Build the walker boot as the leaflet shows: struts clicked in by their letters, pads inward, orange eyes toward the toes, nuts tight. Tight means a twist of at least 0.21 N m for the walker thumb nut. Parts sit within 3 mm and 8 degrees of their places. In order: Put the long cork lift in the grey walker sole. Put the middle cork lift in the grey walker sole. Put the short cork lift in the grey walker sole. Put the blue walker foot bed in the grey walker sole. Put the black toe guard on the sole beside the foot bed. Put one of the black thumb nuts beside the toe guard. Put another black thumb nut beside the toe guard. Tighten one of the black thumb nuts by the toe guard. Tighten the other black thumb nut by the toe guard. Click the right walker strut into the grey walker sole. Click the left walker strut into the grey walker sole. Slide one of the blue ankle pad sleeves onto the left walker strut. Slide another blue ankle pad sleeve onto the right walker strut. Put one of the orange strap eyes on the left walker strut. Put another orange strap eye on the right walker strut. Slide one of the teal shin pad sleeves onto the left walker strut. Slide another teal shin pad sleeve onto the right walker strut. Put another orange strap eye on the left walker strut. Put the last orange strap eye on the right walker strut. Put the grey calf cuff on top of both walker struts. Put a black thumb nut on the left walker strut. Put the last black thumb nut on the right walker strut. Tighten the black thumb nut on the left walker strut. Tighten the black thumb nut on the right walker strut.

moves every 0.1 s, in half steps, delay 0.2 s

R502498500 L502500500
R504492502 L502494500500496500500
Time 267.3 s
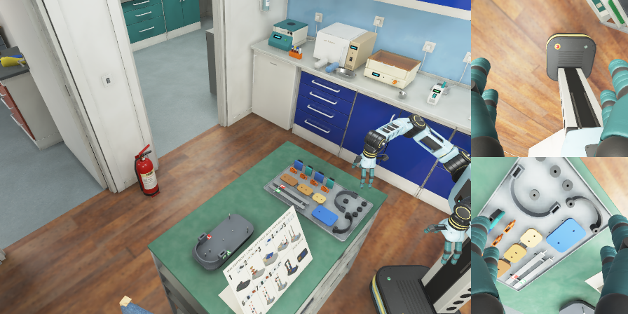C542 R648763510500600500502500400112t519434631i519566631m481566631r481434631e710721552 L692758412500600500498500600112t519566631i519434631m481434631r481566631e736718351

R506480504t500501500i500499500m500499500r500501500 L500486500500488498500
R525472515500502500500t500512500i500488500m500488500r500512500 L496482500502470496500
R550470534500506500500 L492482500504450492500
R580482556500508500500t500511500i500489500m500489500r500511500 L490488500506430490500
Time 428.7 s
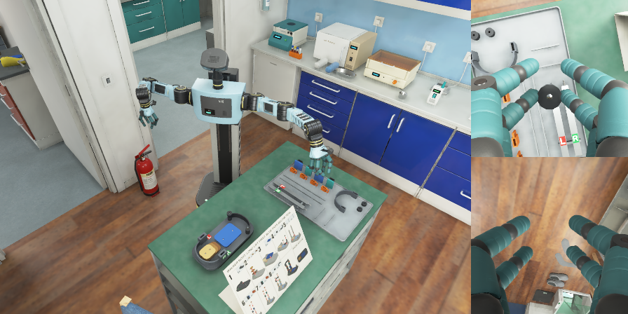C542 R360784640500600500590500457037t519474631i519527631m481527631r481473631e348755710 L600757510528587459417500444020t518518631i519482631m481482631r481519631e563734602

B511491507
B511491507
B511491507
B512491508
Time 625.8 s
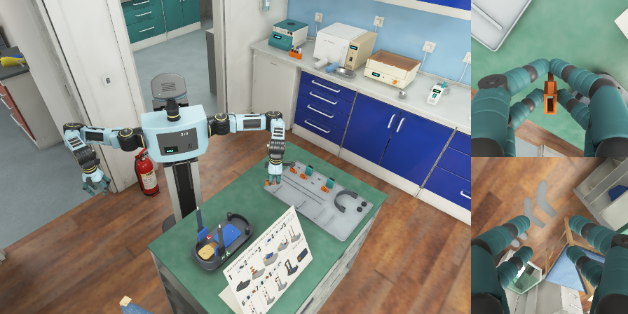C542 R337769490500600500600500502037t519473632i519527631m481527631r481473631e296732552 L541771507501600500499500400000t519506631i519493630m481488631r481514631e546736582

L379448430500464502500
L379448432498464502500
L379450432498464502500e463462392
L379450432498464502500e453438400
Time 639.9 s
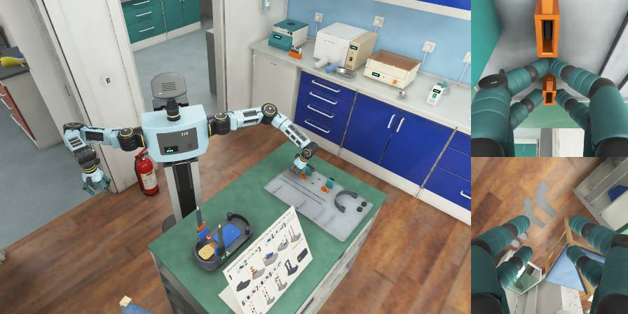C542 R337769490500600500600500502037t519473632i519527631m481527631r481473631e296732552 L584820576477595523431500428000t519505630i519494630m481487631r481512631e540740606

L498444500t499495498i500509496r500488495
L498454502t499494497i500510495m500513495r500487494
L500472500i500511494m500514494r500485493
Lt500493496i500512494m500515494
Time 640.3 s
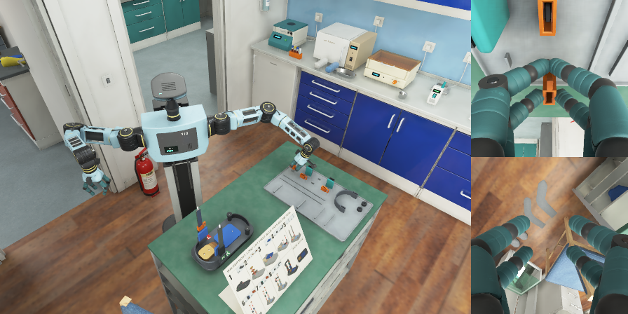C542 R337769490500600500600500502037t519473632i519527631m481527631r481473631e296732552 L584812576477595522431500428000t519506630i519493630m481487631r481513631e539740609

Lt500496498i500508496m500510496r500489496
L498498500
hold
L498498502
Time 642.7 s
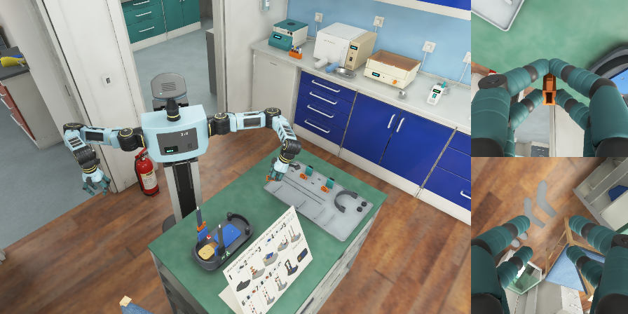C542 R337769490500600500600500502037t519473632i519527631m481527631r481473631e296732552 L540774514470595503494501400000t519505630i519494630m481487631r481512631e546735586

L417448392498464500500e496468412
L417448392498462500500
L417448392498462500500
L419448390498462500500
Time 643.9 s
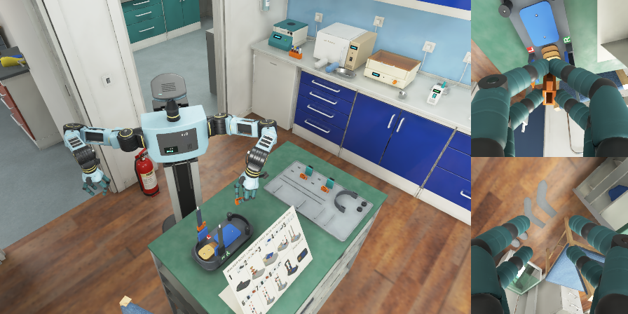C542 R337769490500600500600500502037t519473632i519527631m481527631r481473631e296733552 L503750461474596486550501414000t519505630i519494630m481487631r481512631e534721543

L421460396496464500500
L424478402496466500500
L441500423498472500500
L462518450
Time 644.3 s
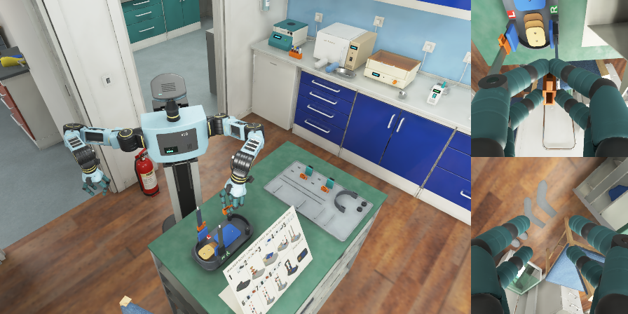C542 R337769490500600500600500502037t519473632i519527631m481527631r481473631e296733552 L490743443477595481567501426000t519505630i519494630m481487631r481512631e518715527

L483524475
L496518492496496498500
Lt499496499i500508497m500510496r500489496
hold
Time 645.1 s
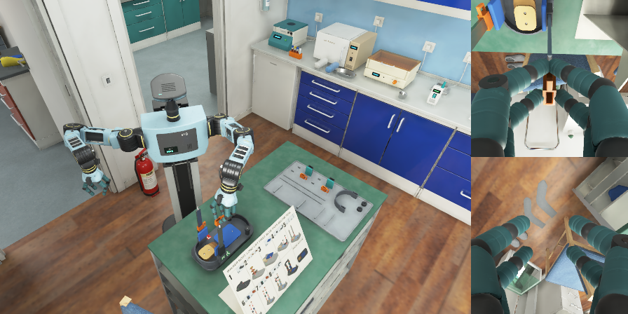C542 R337769490500600500600500502037t519473632i519527631m481527631r481473631e296733552 L484745435480595477574499433000t519506630i519493631m481487631r481513631e506715520

L504500506
L506500508
hold
hold
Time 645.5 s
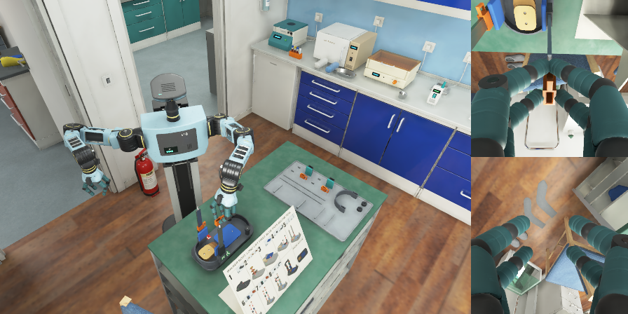C542 R337769490500600500600500502037t519473632i519527631m481527631r481473631e296733552 L484746435480595477574499433000t519506630i519493630m481487631r481513631e506715520

L502498504
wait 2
L502504504
L502508504502502500500
L504514504
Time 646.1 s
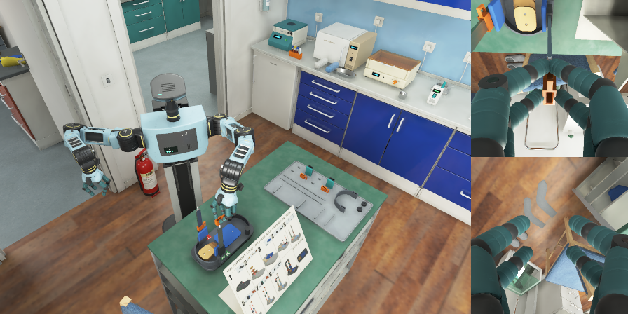C542 R337769490500600500600500502037t519473632i519527631m481527631r481473631e296733552 L484746435480595477574499433000t519506630i519493630m481487631r481513631e507715520

L502518504
L502522504500500500500
L502526504
L502528504
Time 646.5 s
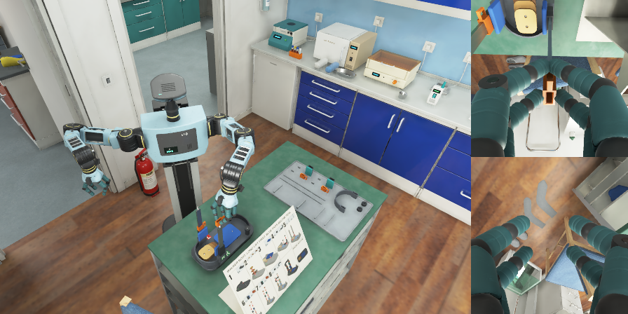C542 R337769490500600500600500502037t519473632i519527631m481527631r481473631e296733552 L484748435480596478574500432000t519506630i519493630m481487631r481513631e508716520

L502528504
L502526504
L502522504
L502514504
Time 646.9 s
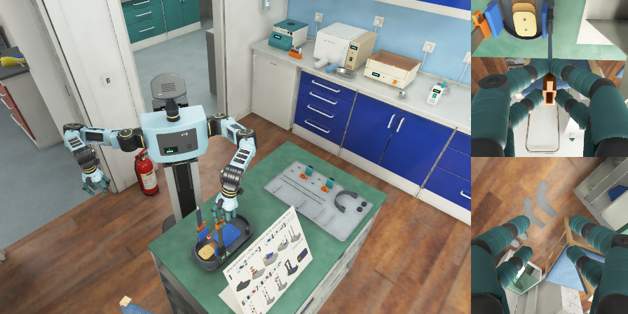C542 R337769490500600500600500502037t519473632i519527631m481527631r481473631e296733552 L484753435480596478574500432000t519506630i519493630m481487631r481513631e509718520

hold
hold
hold
L502508504498500502500t499494497i500510495m500513495r500486494
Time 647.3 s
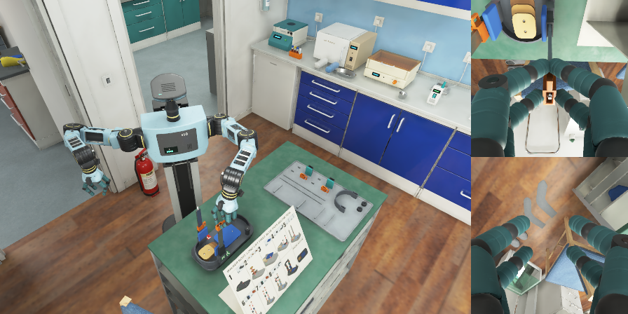C542 R337769490500600500600500502037t519473632i519527631m481527631r481473631e296733552 L484755435480596478574500433000t519506630i519493630m481487631r481513631e511719521

L502522504496500504500t499489494i500518490m500521490r500478489e516504507
L502544504492500508500t500486492i500523486m500526486r500473485
L502564504490500510500t500486492
L502584504490500510500
L502594504492500508500
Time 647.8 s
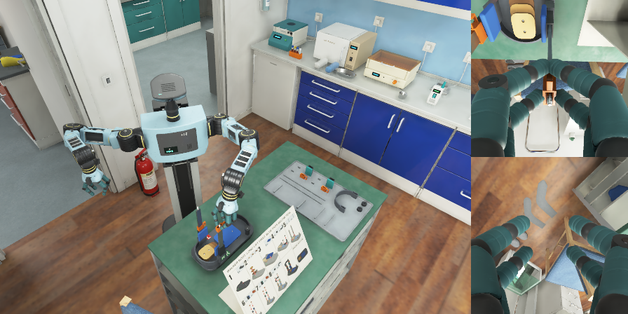C542 R337769490500600500600500502037t519473632i519527631m481527631r481473631e296733552 L484758435479595476574500433000t519505629i519494630m481488631r481512631e513720522

L500600504
L500598504
L500590502t499486492i500524485m500527485r500472484
L500576502t499483490i500527482m500530482r500469481
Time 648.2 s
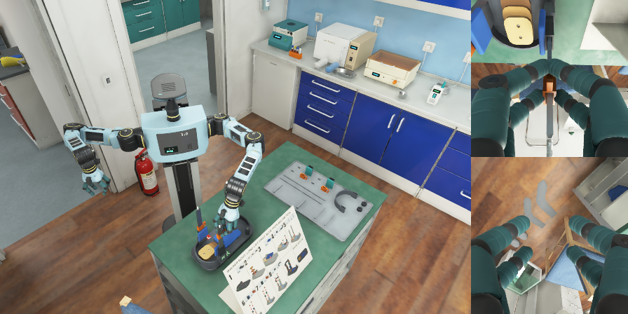C542 R337769490500600500600500502037t519473632i519527631m481527631r481473631e296733552 L485772435475593472574499433000t519504629i519494630m481488631r481512631e519727524

L500558502t499481489i500530479m500533479r500466478
L500540502t500481488i500531478m500534478r500465477
L500524502t500489493i500522486m500526485r500474485
Lt500504499i500502497m500507496r500492495
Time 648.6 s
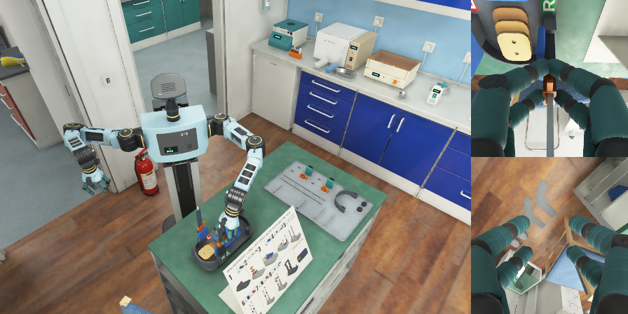C542 R337769490500600500600500502037t519473632i519527631m481527631r481473631e296733552 L485785435475592472574500433000t519504629i519494630m481488631r481512631e520732525

Lt499515502i500488501m500493500r500506500
Lt499515503i500485502m500491501r500508500
Lm500491501r500509501
Lt500505501r500506501
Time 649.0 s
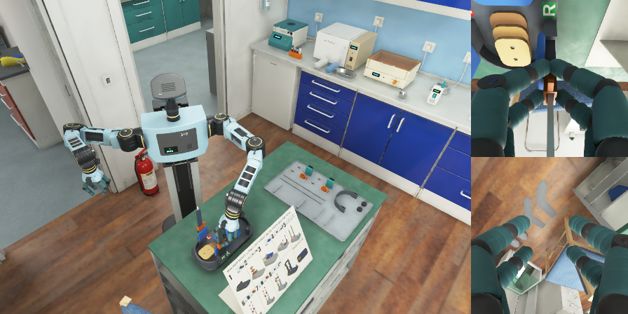C542 R337769490500600500600500502037t519473632i519527631m481527631r481473631e296733552 L484788435475592472574500433005t519512629i519491629m481486630r481514631e520734524

Lm500498500r500502500
Li500499500
Lm500501500
Lr500499500
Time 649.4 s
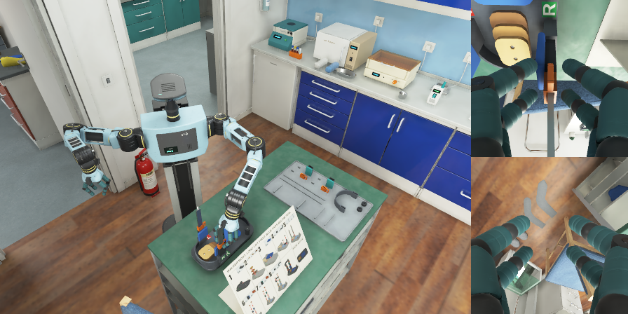C542 R337769490500600500600500502037t519473632i519527631m481527631r481473631e296733552 L484788435475592472574500433024t518520631i519480631m481480631r481520631e520734524

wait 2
L508490510
L515478519
L530452535
L546432552t500505500i500495500m500495500r500505500
L557416565500494500500
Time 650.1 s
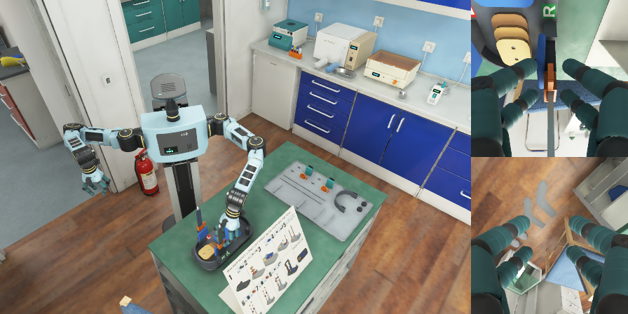C542 R337769490500600500600500502037t519473632i519527631m481527631r481473631e296733552 L486787437475592471574499433024t518520631i519480631m481480631r481520631e522733525

L565414571502488500500
L574442584506478498500
L586476596510470496500
L595504606510466496500
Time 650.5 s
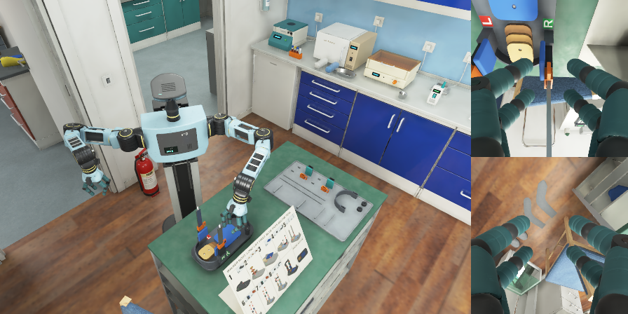C542 R337769490500600500600500502037t519473632i519527631m481527631r481473631e296733552 L494774446476592470577499436033t518525631i519476631m481475631r481524631e530728534

L601516611510462496500
L601522611510462496500
L601522613512462497500
L599524611512462497500
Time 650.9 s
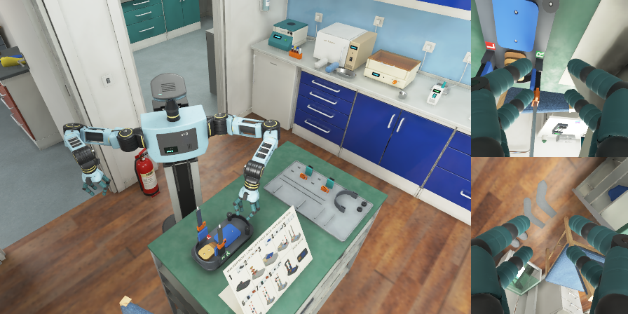C542 R337769490500600500600500502037t519473632i519527631m481527631r481473631e296733552 L512774465485594470589500454034t518525631i519475631m481475631r481525631e542728555

L599524611512462497500
L599524611512462499500
L599524611512462499500
L599524611512462499500
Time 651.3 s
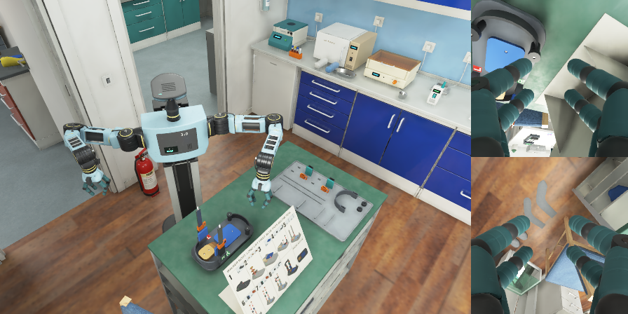C542 R337769490500600500600500502037t519473632i519527631m481527631r481473631e296733552 L528778483492596473597500474034t518525631i519475631m481475631r481525631e546732573

L599524611512460499500
L601522611512460499500
L599522611512460499500
L601522611512462501500
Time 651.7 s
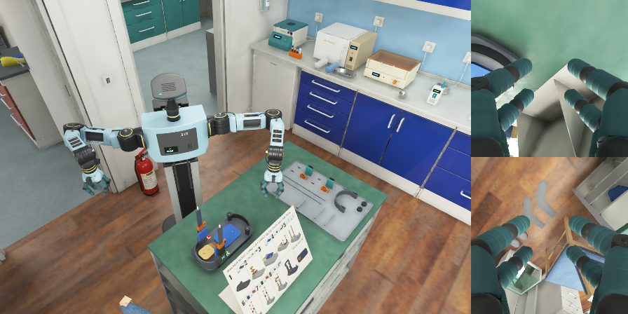C542 R337769490500600500600500502037t519473632i519527631m481527631r481473631e296733552 L544782501498597477600501496034t518525631i519475631m481475631r481525631e545736589

L599524611512462501500e479524569
Re500498502 L601524611512462501500e477528561
L599524611512460501500e480522553
L599522611512460503500e480518545
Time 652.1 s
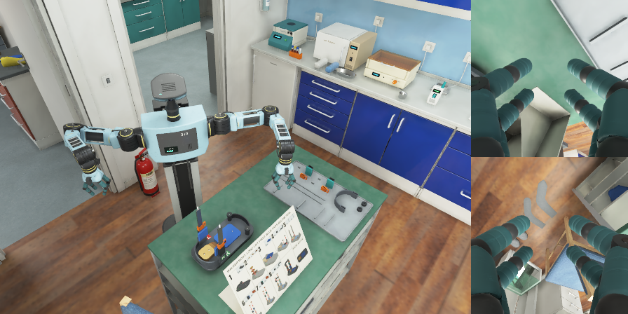C542 R337769490500600500600500502037t519473632i519527631m481527631r481473631e296733552 L560786518502599483598501517034t518525631i519475631m481475631r481525631e542740602

L599524611512460503500
L601522611512462503500
L601524611512462503500
L601524611510462502500
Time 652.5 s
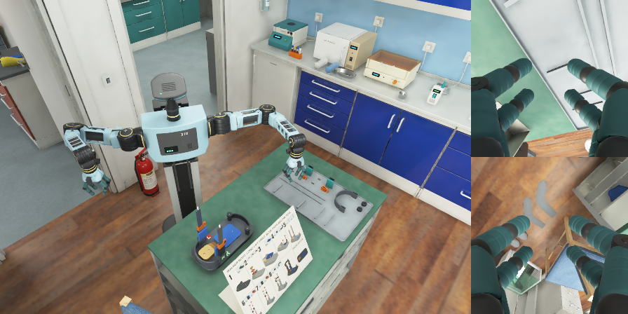C542 R337769490500600500600500502037t519473632i519527631m481527631r481473631e296732552 L577789536502599489592502538034t518525631i519475631m481475631r481525631e539743609

L599524611510460502500e496504508
L599522611510460502500
L597526609510462504500
L590536598510466502500
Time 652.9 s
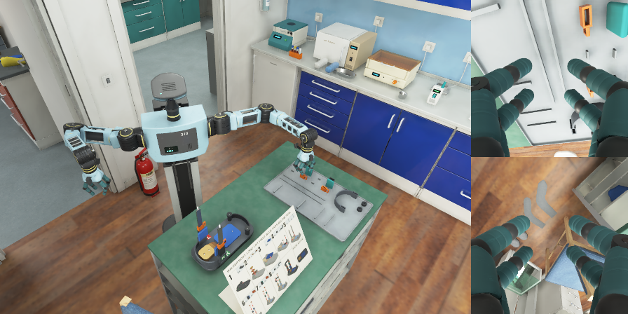C542 R337769490500600500600500502037t519473632i519527631m481527631r481473631e296732552 L593793554501600495582502557034t518525631i519475631m481475631r481525631e538743610

L576548584508470502500
L551552558506478500500
L530546533
L511528517
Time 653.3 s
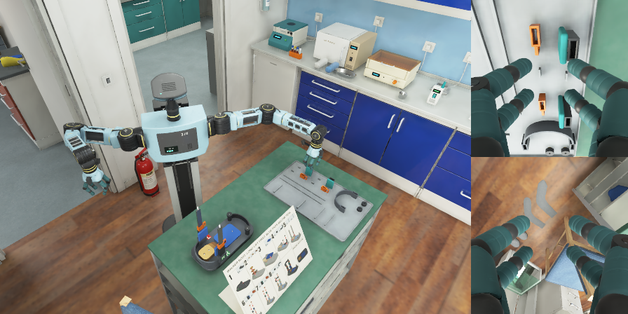C542 R337769490500600500600500502037t519473632i519527631m481527631r481473631e296732552 L606801568499600499571502571034t518525631i519475631m481475631r481525631e540742606

L504514506
hold
hold
hold
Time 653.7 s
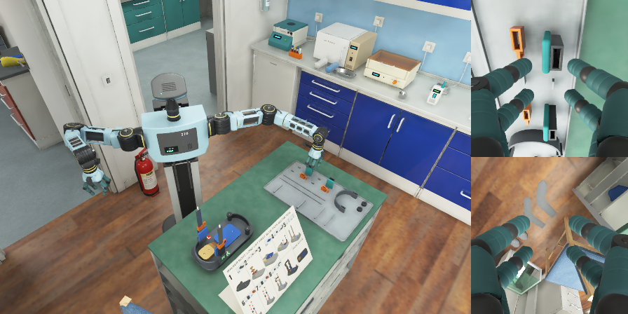C542 R337769490500600500600500502037t519473632i519527631m481527631r481473631e296732552 L607804570499600500569501572034t518525631i519475631m481475631r481525631e540742605

hold
hold
L496498500
L494496498
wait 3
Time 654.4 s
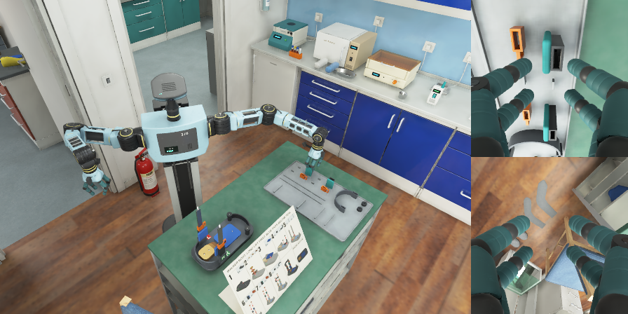C542 R337769490500600500600500502037t519473632i519527631m481527631r481473631e296732552 L607804570500600500569500572034t518525631i519475631m481475631r481525631e540742606

L502506500500502500500
L504514502
L506528502500504500500
L506536502
L504536502
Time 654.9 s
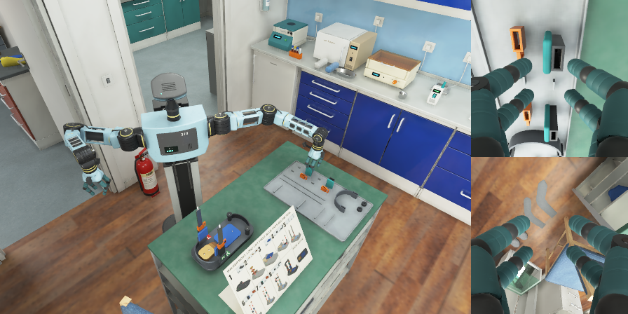C542 R337769490500600500600500502037t519473632i519527631m481527631r481473631e296732552 L608806570499600500570501572034t518525631i519475631m481475631r481525631e541741605

L502530500
hold
L498508502
hold
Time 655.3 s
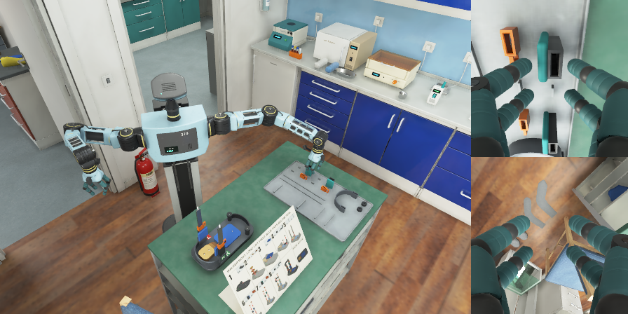C542 R337769490500600500600500502037t519473632i519527631m481527631r481473631e296732552 L608812570499600500570501571034t518525631i519475631m481475631r481525631e541741603

Lt500495500i500505500m500505500r500495500
hold
Lt500495500i500505500m500505500r500495500
Lt500495500i500505500m500505500r500495500
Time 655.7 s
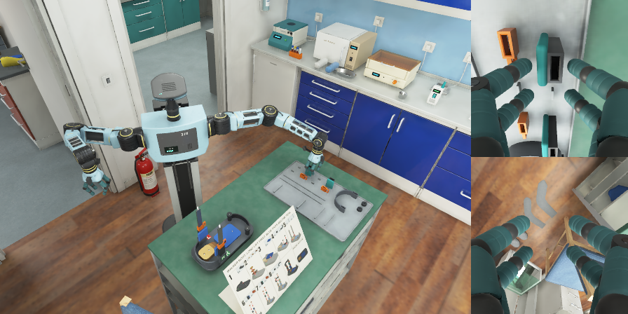C542 R337769490500600500600500502037t519473632i519527631m481527631r481473631e296732552 L608812570500600500570500571030t518523631i519477631m481477631r481523631e541741603

Lt500497499i500504499m500505499r500495499
Lt500490497i500514495m500514495r500486495
L498496500t500485494i500523490m500522490r500478490
L498488500
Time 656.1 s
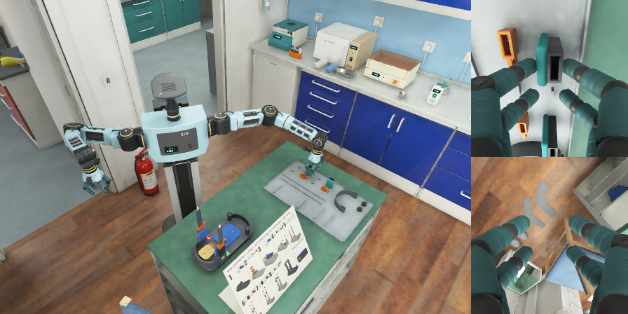C542 R337769490500600500600500502037t519473632i519527631m481527631r481473631e296732552 L608812570500600500570500571022t518519631i519481631m481481631r481518631e541741603

L498476500i500521492m500512495r500488495
L498458502t500489496i500518493m500505498r500495498e498504508
L498444502t500490497i500516494m500504499r500496499e496504510
L498444500t500491498i500515495m500502500r500498500
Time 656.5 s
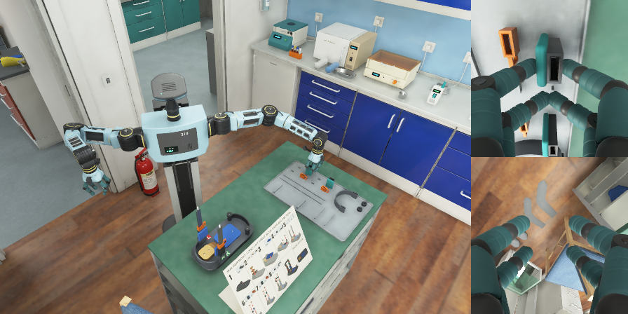C542 R337769490500600500600500502037t519473632i519527631m481527631r481473631e296732552 L608810570500600500570500571018t518517630i519482631m481494626r481506626e541741604

L498454500t500492498i500513496m500501500r500499500
L498472500t500492498i500512496m500501500r500500501
Lt500494498i500510497m500498501r500502501
Lt500496498i500508497m500496501r500504501
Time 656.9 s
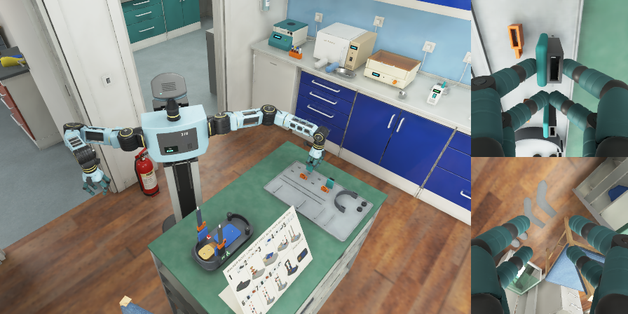C542 R337769490500600500600500502037t519473632i519527631m481527631r481473631e296732552 L608802570500600500570500571019t518517631i519482631m481493627r481507627e541742605

Lt500497499i500506498m500495502r500505501
Li500505499m500495502r500505502
Lt500495499i500507498m500498501r500502501
L498492500502502500500t500493498i500510497m500503499r500497499
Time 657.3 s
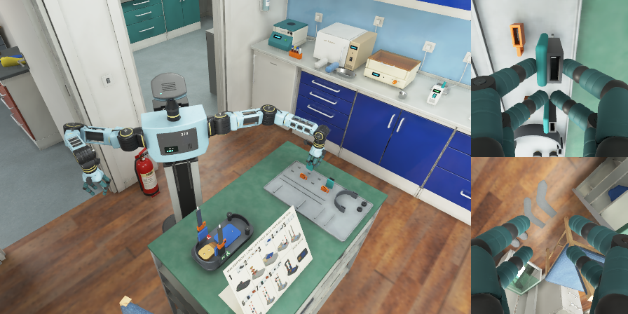C542 R337769490500600500600500502037t519473632i519527631m481527631r481473631e296732552 L608801570500600500570501571020t518518631i519482631m481490629r481510629e541742605

L496480498502504500500
L486462491500512500500
L469446479500526500500t500495499m500501500r500499500
L446438461500546500500i500508498m500499501r500501501
